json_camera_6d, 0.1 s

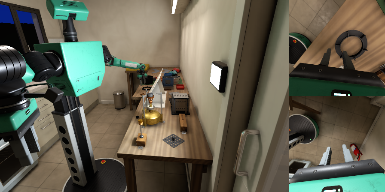R -270 137 351, 5 93 35, 28 33 -90, 34. L -18 -138 1742, 5 93 36, 91 -19 37, 36. Base. Camera 566, -5 -93 -36
{"right": {"position": [-0.270, 0.137, 0.351], "rotation": [0.959, -0.139, 0.246, 0.279, 0.328, -0.903], "gripper": 0.034}, "left": {"position": [-0.018, -0.138, 1.742], "rotation": [-0.416, -0.310, 0.855, 0.908, -0.194, 0.371], "gripper": 0.036}, "base": [0.000, 0.000, 0.000]}

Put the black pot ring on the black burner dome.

{"right": {"position": [-0.270, 0.137, 0.351], "rotation": [0.959, -0.139, 0.246, 0.279, 0.328, -0.902], "gripper": 0.034}, "left": {"position": [-0.017, -0.119, 1.754], "rotation": [-0.416, -0.310, 0.855, 0.908, -0.194, 0.371], "gripper": 0.036}, "base": [0.000, 0.000, 0.000]}
